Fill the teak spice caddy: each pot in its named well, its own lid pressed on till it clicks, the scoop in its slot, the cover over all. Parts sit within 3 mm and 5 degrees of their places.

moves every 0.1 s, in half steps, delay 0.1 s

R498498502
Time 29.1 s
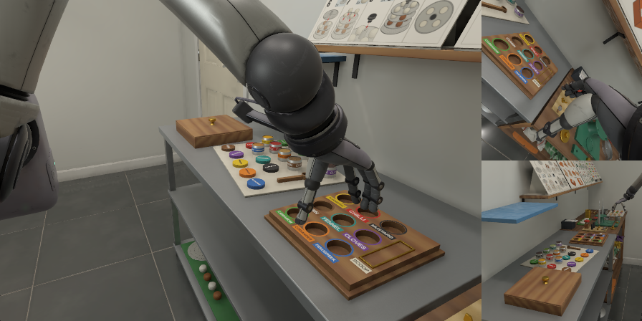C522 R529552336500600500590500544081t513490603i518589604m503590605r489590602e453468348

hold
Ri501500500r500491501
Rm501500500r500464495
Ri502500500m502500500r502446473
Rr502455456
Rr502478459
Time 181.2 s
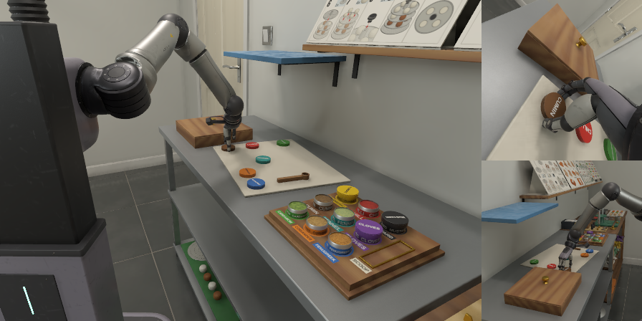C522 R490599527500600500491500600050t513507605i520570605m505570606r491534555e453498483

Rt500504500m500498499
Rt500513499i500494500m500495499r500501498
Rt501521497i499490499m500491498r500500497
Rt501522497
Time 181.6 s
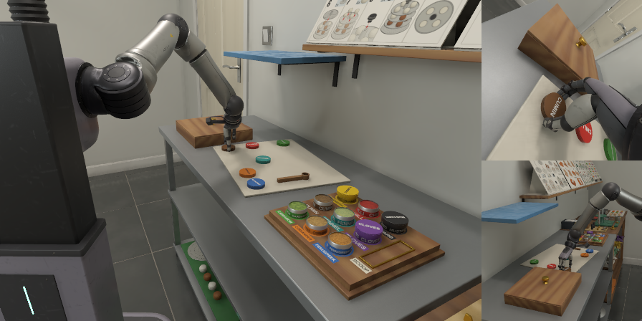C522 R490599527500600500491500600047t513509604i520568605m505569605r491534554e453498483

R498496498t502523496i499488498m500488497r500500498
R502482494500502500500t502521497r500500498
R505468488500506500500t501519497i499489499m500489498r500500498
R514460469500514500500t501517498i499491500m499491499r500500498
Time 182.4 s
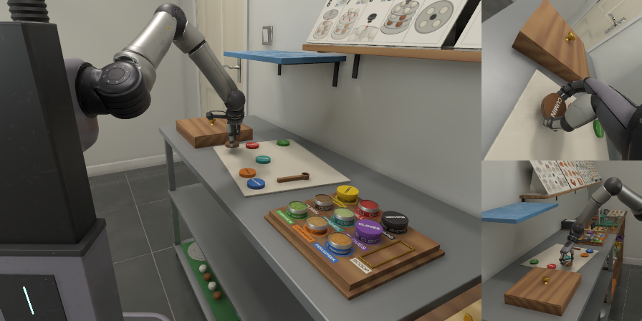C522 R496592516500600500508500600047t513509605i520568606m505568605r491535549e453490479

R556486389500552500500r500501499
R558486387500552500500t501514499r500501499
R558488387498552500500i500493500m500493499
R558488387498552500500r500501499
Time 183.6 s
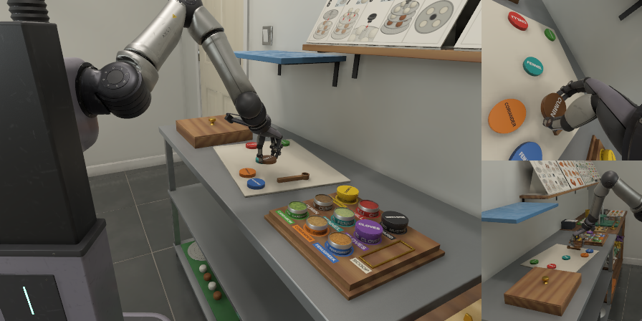C522 R524587463500600500580501560047t513508605i520568606m505568606r491536547e466485467

R558488387500552500500t500512499i499494499
R558488387500552498500
R558488387500552498500t501512499
R558488389500552498500t501514498i499493499
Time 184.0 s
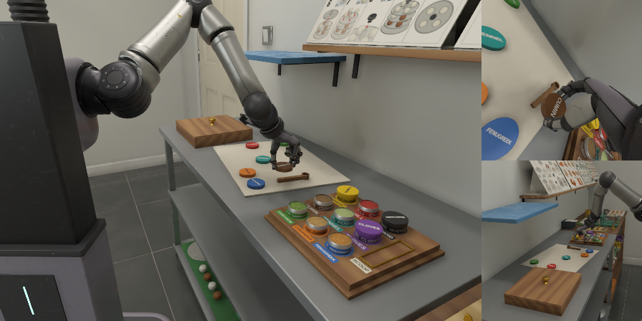C522 R534585445500600500594500535047t513508605i520568605m505568606r491536547e473485462

R556488389500554500500t501515498m501493498
R558490387498554500500
R556492387498552500500t501514499
R555498393498548500500
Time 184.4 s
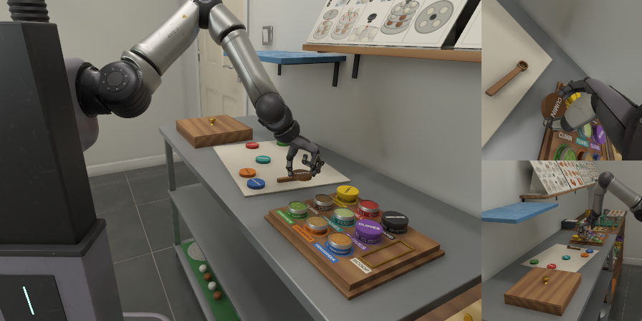C522 R543584428499600500600501507047t513509604i520568605m506568605r491536547e480486455

R549506405500544498500
R536518428500534498500
R525526449498524498500
R513522471498514500500t501515498m499493499
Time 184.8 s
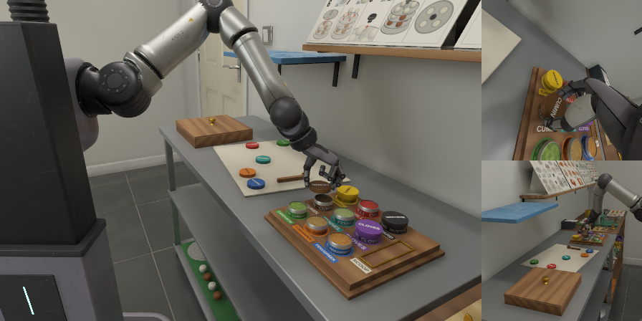C522 R550586415500600500599500486047t513508604i520568605m506568605r491536547e486489449

Rt501516498
hold
Rt501515498
hold
Rt501513499m500494499
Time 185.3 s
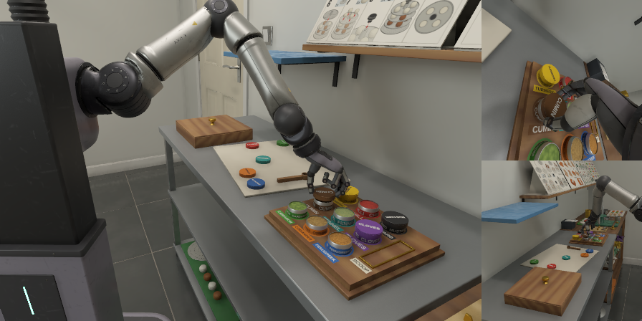C522 R551588413500600500599500483047t513508604i520568605m505568605r491536547e488491448

hold
Rt501512499
R498498502t501513499
Rt501514499
hold
R498498502
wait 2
R498500502m500493499
R498504502t501515498
R498512500
R498518500
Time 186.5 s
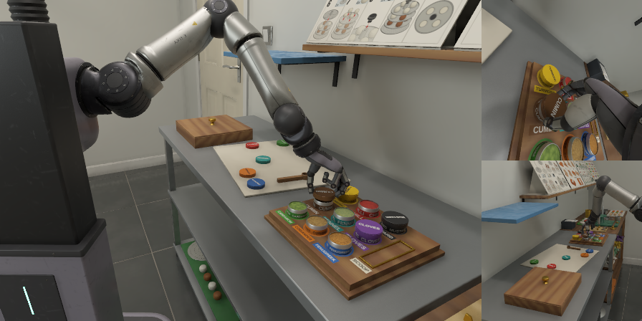C522 R551588413500600500599500483047t513509604i520568605m505568605r491536547e488491448

R498518500
R498514500t501513499
R498508500m501494499
Rt501512499
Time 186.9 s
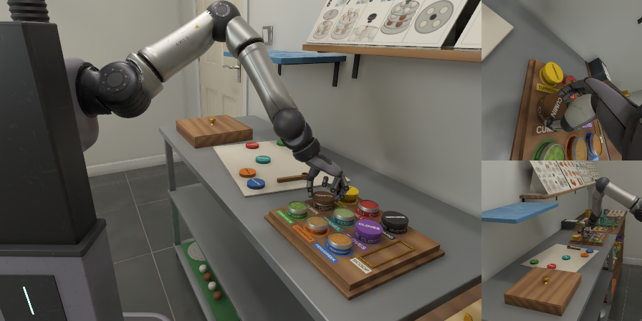C522 R551591413499600500599500483047t513509604i520568605m505568605r491536547e489493449

hold
Rt500513499m500494499
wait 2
Rt501507500i500497500m500497500
R498498502t501500500i500500501m501500500
Rt500499500i500502500m500502500
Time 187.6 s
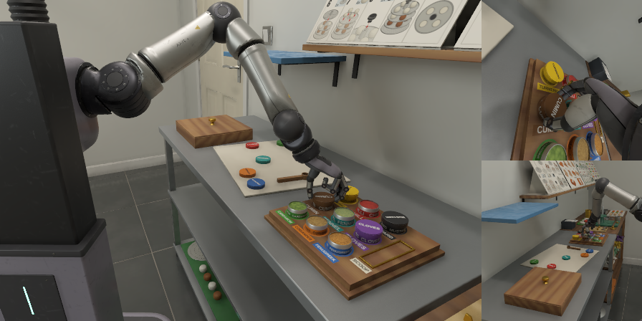C522 R551591413500600500599500483050t513507604i520569606m506570606r491536547e489493449

R498494502t500497500i500503500m500503500
R498480502t500496500i500504500m500504500
R496464506500498500500t500494500i500507500m500506500r500499502
R489454521500492500500t500496500r500499504
R482454543500486500500r500499504
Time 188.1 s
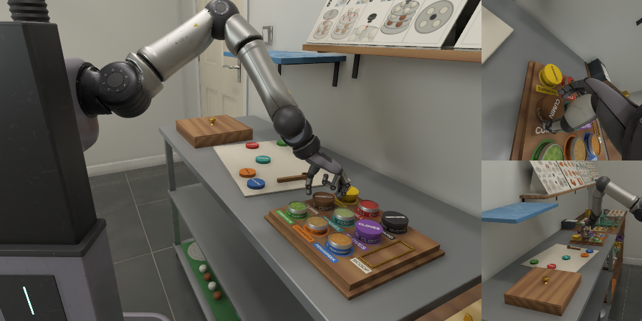C522 R551587414500600500599500484061t512502604i520575606m506575606r491536548e487490448

R474466577500476500500r500499505e458472534
R465482608500468500500m499501500r500499504e454482550
R459496630500460500500r500499504
R453504643500456500500
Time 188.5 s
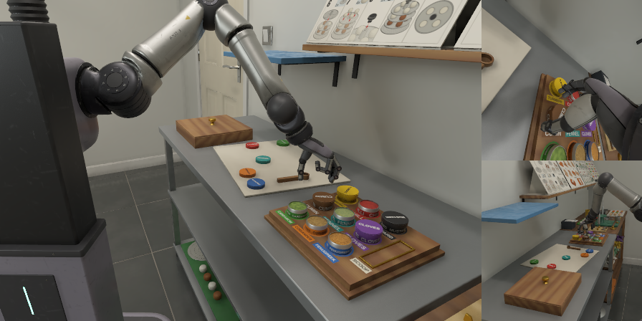C522 R546583429500600500600500499063t512501604i520577605m505577606r491534554e480486455

R451508647500454500500
R449510647500452500500
R451510649502452500500
R449510649502454500500
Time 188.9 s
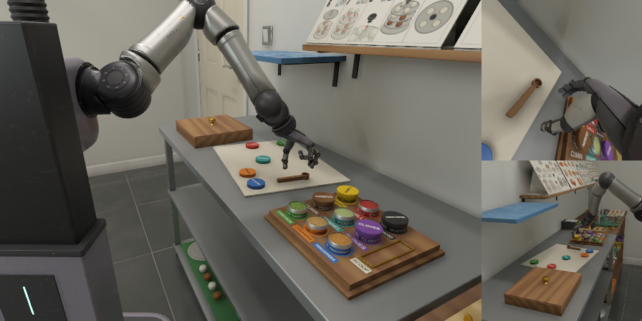C522 R539585452500600499597500525063t512501604i520577605m505577606r491534555e472486464

R451510647502454500500e456506540
R451510647500454500500e458508538
R451510647500454500500e464508534
R451508649500452500500e469508528
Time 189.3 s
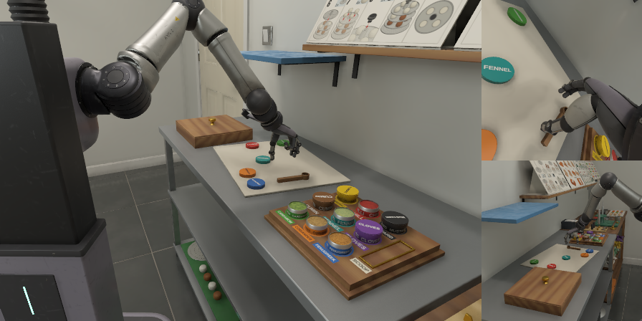C522 R532586475500600500588500548063t512501604i520577605m505577606r491534555e465486470

R451508647500452500500e477508521
R451508649502452500500e485512517
R451508649502454500500e491514514
R451508647502454500500e501518514
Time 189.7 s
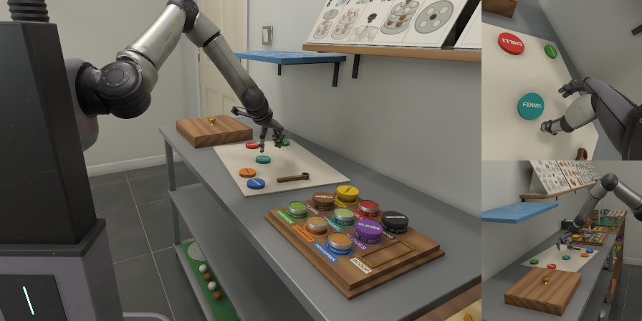C522 R525588499500600500572500569063t512501604i520577605m505577606r491534555e461488473

R451508647500454500500e509520512
R451508645500454500500e513526513
R455512634500458500500e513536519
R462516616502464500500
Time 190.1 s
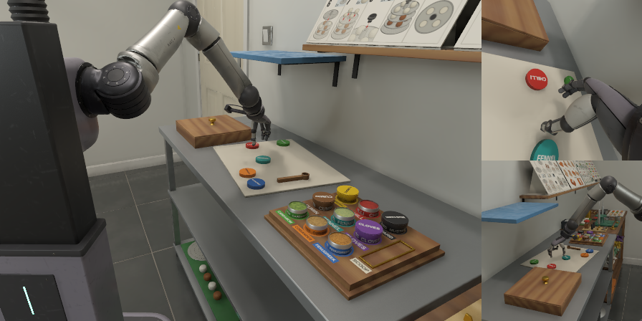C522 R517590521500600499553501585063t512501604i520577605m505577606r491534555e463492476

R472526586502474500500
R481532555502482500500
R489526529
R495514512
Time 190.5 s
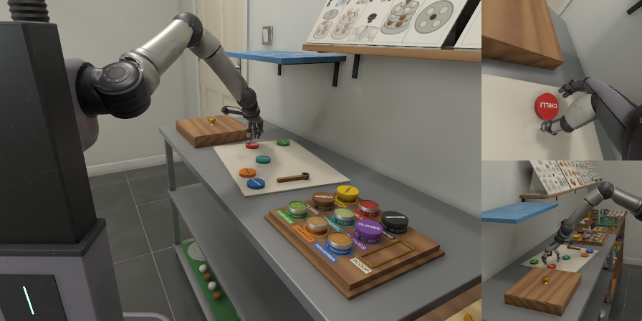C522 R514595533500600500543500591063t512501604i520577605m505577606r491534555e464498479

hold
hold
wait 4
R498498496
hold
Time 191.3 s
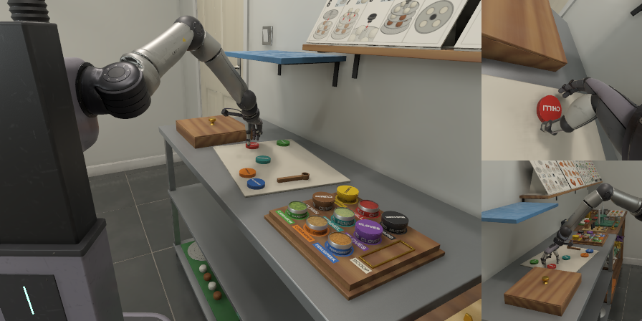C522 R513595534500600500542500591063t512501604i520577605m505577606r491534555e464499480

hold
hold
R500506498
R500512498
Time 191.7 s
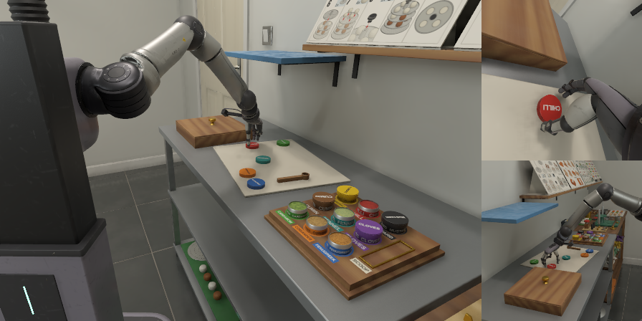C522 R513596533500600500542500591063t512501604i520577605m505577606r491534555e464499480

R500518498
R498516498
R498512498
hold
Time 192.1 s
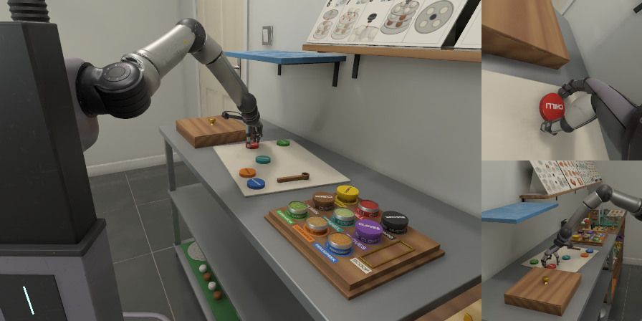C522 R514598533500600500542500591063t512501604i520577605m505577606r491534555e465501480

hold
R498498500
hold
hold
Rt500505500i500496500m500496500
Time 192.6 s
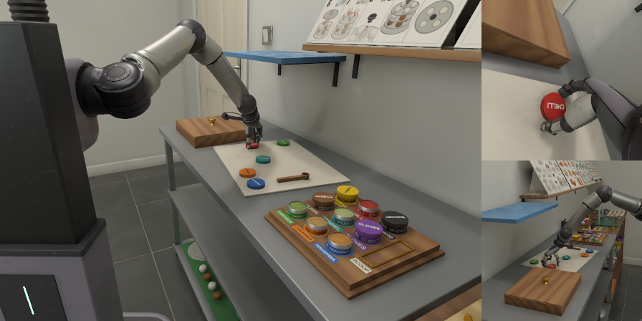C522 R514599533500600500542500591063t512501604i520577605m505577606r491534555e465501480

Rm500495500
Rt500505500i500496500
Rt500505500i500496500m500495500
Rt500505500i500495500m500495500
hold
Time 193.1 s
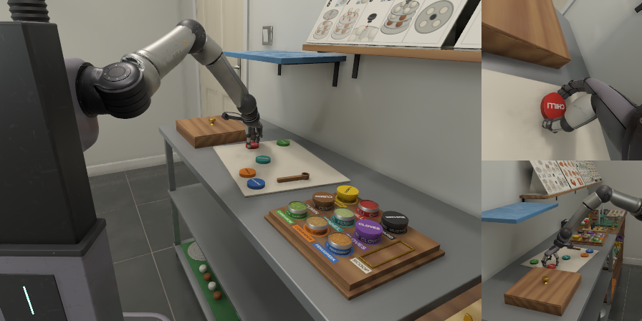C522 R514599533500600500542500591051t513507604i520571605m505571606r491534555e465501480

Rt500506500i500498500m500498499
Rt501514499i500495500m500495499r500500498
Rt501522497i499491499m500491498
Ri499490499m500490498r500500498
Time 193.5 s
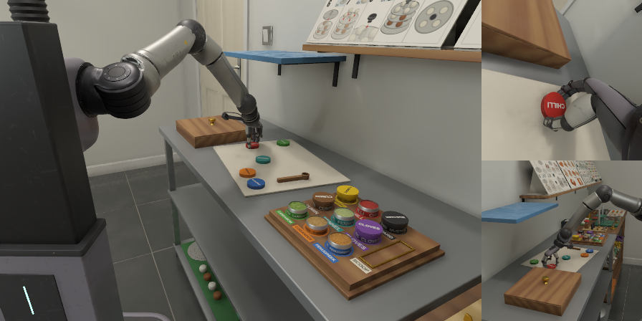C522 R514599533500600500542500591047t513510605i520570606m505569605r491534554e465501480

R498496498t501522496i499488498m500488497r500500498
R500482494r500500498
R505466486t502521496i499489499m500489498r500500498
R516458463500504500500t502520496i499490499m500490498r500500498
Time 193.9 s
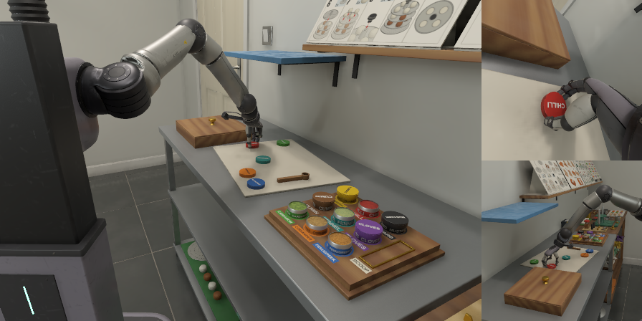C522 R514597533500600500542500591046t512510605i520569605m505568605r491534551e465500480

R529458436500508500500t502518498i499491500m500491499r500500498
R543464406500512500500t501515498i499492500m500492499r500500498
R554470383500514500500t501513499i499493500m500493499r500501498
R561476369500514500500t501511499i499494499m500494499r500501498
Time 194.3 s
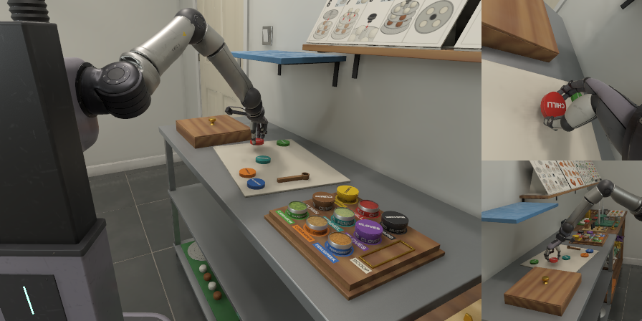C522 R520591521500600500547500588047t513510605i520570606m505569605r491534549e467493474

R563482363500516500500t501510499m500495499
R565484361500516500500t501511499r500501499
R565486361500516500500t501513499i499493500m500494499r500501499
R565486361500516500500t501515498m500493499
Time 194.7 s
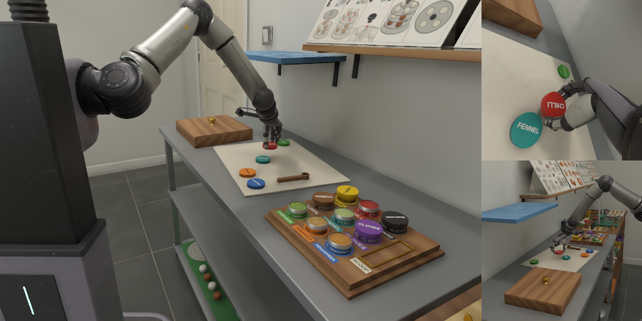C522 R530588499500600500554500584047t513509605i520569605m505569605r491536547e473489466

R565486361500516500500t501516498i499492500
R565484361498516500500m500492499
R565484361498518500500t501516498
R565484361498518500500
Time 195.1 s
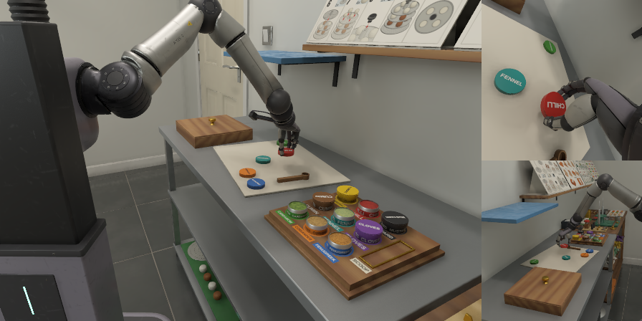C522 R541586477500600500561500579047t513510605i520570606m505568606r491536547e479488459

R565484361500518500500t500516498e544512450
R565486361500516500500e545516448
R565486361500516500500
R565486361500516500500
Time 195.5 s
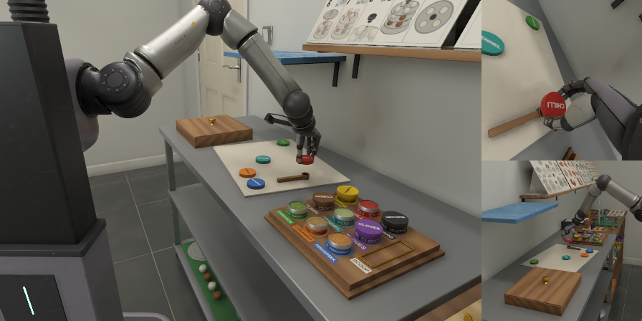C522 R552584455500600500568500573047t512510604i520569606m505568606r491536547e486490451

R565486361498516500500t501515498m501493498
R565488361498516500500
R565492361498516500500t501514498
R565496361500516498500t501515498m500493499
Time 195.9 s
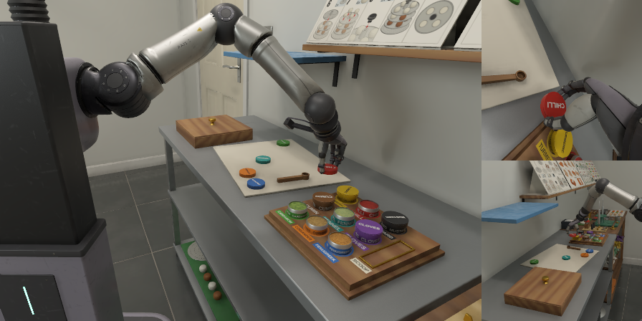C522 R563582433499600500574501567047t512510604i520569606m505569605r491536547e493496444

R563498363500516498500t501516498m500492499e546562430
R560504373500516498500
R552512389500514500500
R538524418500510500500
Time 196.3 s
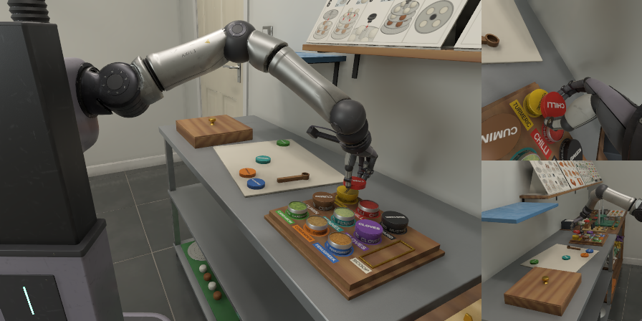C522 R573583413500600500580500560047t512510604i520569606m505568605r491536547e500507433

R523532447t501515498e520562467
R511528471498504498500e513542483
R503516488
hold
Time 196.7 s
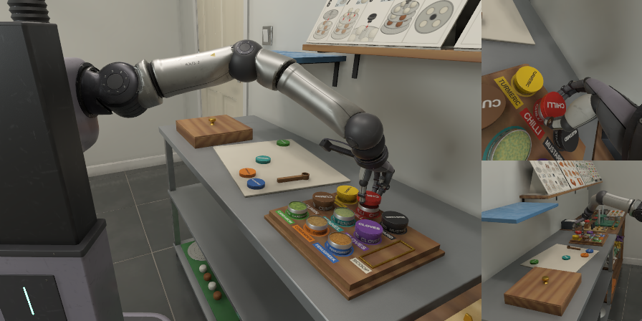C522 R576587406500600500582500558047t512510604i520569606m505568605r491536547e503514429

hold
Ri500493499m500493498
hold
Rt501514498
Rm500494499
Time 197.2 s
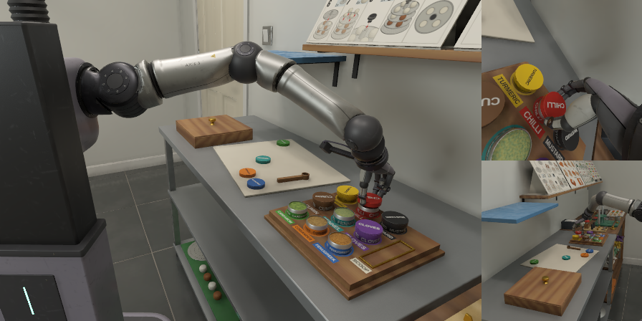C522 R576588405500600500582500558047t512510604i520569605m505568605r491536547e503514429

hold
R498498504
Rt502513499
Ri499494500
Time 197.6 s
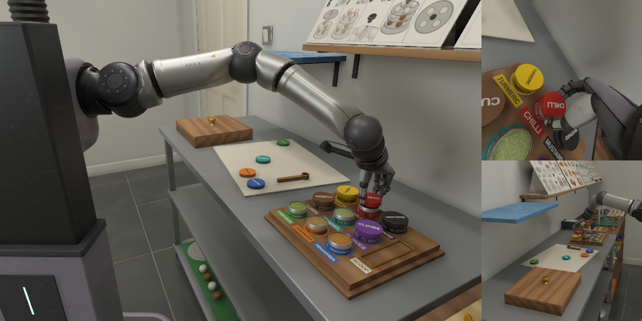C522 R576588406500600500582500558047t512510604i520569605m505569605r491536547e503514429

hold
hold
R498498500t501514498i499492499m500493499
R498500498t500516498
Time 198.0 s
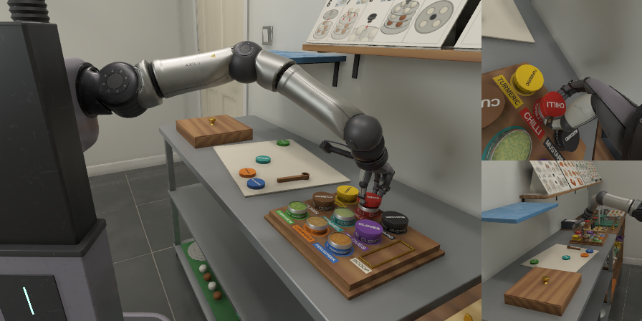C522 R576588406500600500582500558047t514510604i520570605m505569605r491536547e503514429

R498502498
R498506498t500515498
R498510500
R498514500t501514499i499493500
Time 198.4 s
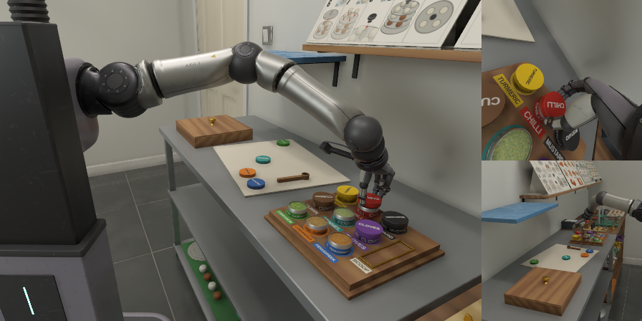C522 R576588405500600500582500558047t513510604i520569605m505568605r491536547e503515429

R498514500t501513499m500494499
R498512500
Rt501514498
hold
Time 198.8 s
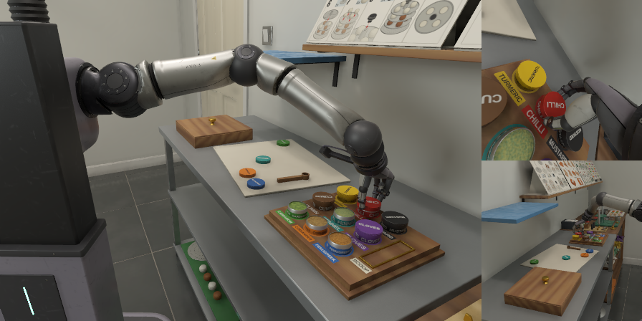C522 R576591405500600500582500558047t513510605i520569605m505568605r491536547e503516428

R496500502t501516498i499492499m500492499
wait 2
Rt501515498
Rt501511499i500494500m500495499
R498498502t500504500i500498500m500498500
Rt500499500i500501500m500501500
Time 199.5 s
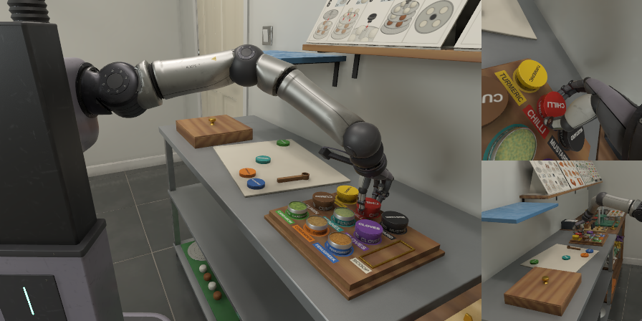C522 R576591405500600500582500558047t513510604i520570605m505569605r491536547e503516428

Rt500498500i500502500m500502500
R498494502t500497500i500503500m500503500
R496482502t500496500i500504500m500504500
R494466504t500494500i500505500m500506500r500499504
R485456511500496500500r500498505
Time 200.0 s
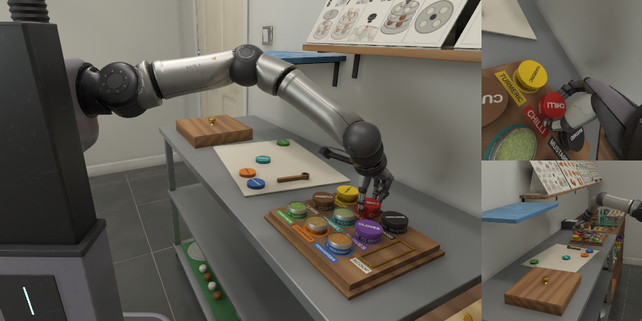C522 R576590405500600500582500558055t513506604i520574605m505573606r491536547e503515429

R471452519500492500500t500497500r500498506
R446462537500488500500r500499504
R423476552500482500500r500500503
R401488567500478500500r500500502
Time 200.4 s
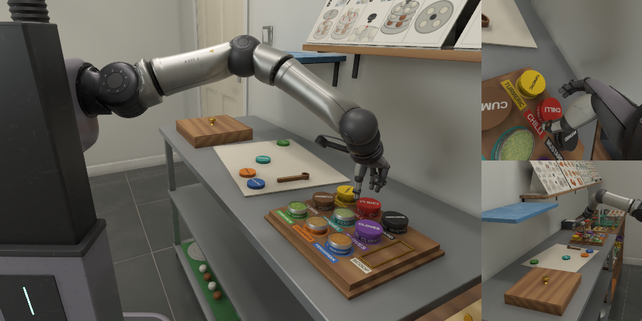C522 R571584409500600500579500561062t512502604i520576605m505577606r492534553e500507435

R390494578500474500500e459428554
R384498582500472502500r500500501e454430550
R380502584500472502500
R380508582500472502500
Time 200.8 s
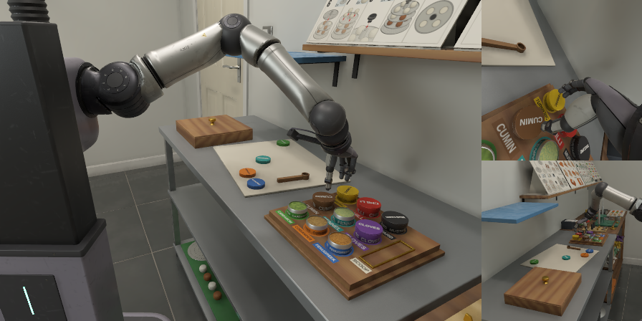C522 R555583420500600500570500571063t512502604i520576605m505577606r492534555e493496443

R380514582500472502500
R382518580500472502500
R382522580500472502500
R382522580500472500500
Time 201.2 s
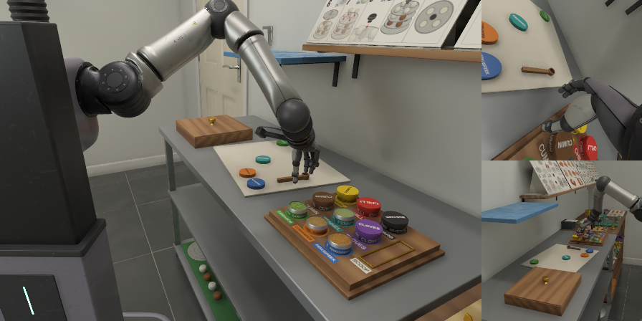C522 R536585433500600500559500581063t512502604i520577605m505577606r491534555e486489450

R384524578500472500500
R393528571500476500500e467480520
R409532561500480502500
R434536543500486502500
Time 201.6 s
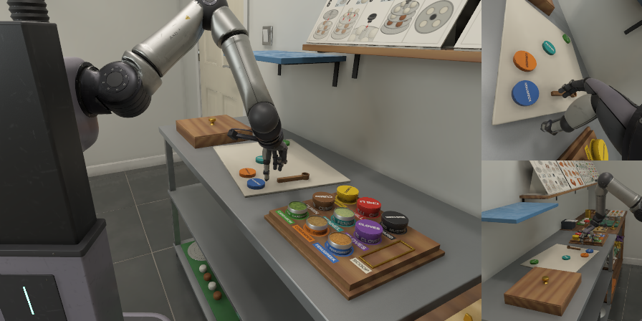C522 R519589445501600499547500588063t512502604i520576605m505577606r491534555e480485454

R459536528500490502500
R479528513
hold
hold
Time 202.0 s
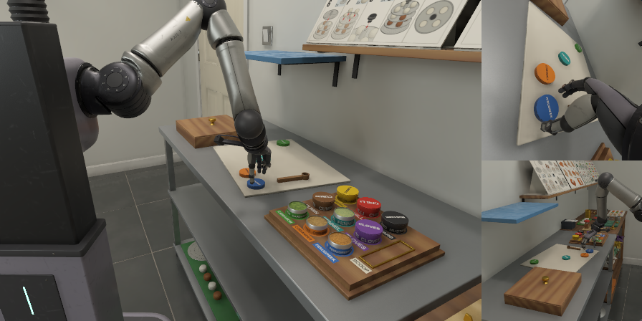C522 R512595450500600500542501591063t512502604i520576605m505577606r491534555e481487455

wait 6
R500500500
hold
hold
hold
R498506500
